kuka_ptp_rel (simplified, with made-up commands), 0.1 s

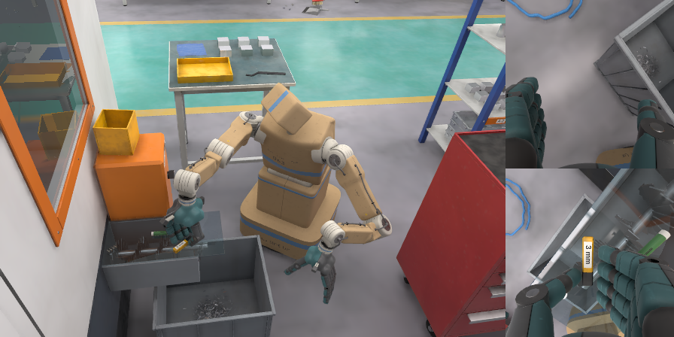R joints 126 21 19 14 -110 116, 846 -129 700, 10 -1 -99, -26 -97 -1, 25, tips 0 -27 180, 43 24 183, 14 24 183, -14 24 183, -43 24 183. L joints 44 54 116 57 -101 124, 634 319 443, 30 -12 -95, -2 -99 12, 156, tips 0 97 180, 43 -93 183, 14 -93 183, -14 -93 183, -43 -93 183. Torso joints 18. Camera 1598 481 1884, -68 -32 -66, -46 89 4

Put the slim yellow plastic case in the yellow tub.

R: GRIP(23.9)
R: SET_thumb({thumb_x 0.0, thumb_y 2.0, thumb_z 0.0})
R: SET_index({index_x 0.0, index_y -3.0, index_z -0.1})
R: SET_middle({middle_x 0.0, middle_y -3.0, middle_z -0.1})
R: SET_ring({ring_x 0.0, ring_y -3.0, ring_z -0.1})
R: SET_little({little_x 0.0, little_y -2.6, little_z 0.4})
